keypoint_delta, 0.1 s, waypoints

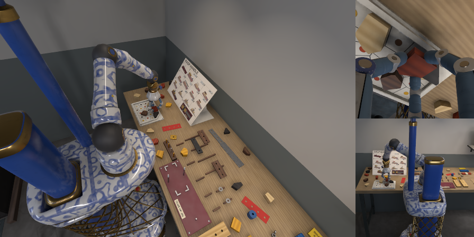R -135 793 831, -1 100 -1, 54 0 -84, 32, tips 0 -21 146, 20 12 146, -23 14 146. Base. Camera 842, 3 74 68, 100 -4 0

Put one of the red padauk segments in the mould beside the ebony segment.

R500505498510499491494500516t499508496i482494492m520490490 B500500500
